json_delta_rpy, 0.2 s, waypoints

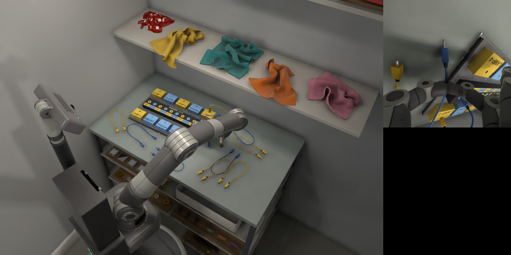R 636 80 41, -3 56 -83, -67 60 43, 0, tips 0 -11 159, 30 107 171, 0 7 162, -30 97 175. Base. Camera -233 -691 1381, 46 48 -74, 73 -69 0

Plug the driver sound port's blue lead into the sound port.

{"arm": {"position": {"x": -27.8, "y": -16.8, "z": -3.4}, "rotation": {"roll": -3.6, "pitch": 0.6, "yaw": -0.5}, "thumb": {"thumb_x": 0.0, "thumb_y": 10.4, "thumb_z": -6.8}, "index": {"index_x": 0.0, "index_y": 1.5, "index_z": -0.7}, "middle": {"middle_x": 0.0, "middle_y": -15.9, "middle_z": -10.8}, "ring": {"ring_x": 0.0, "ring_y": -2.3, "ring_z": 1.0}}}
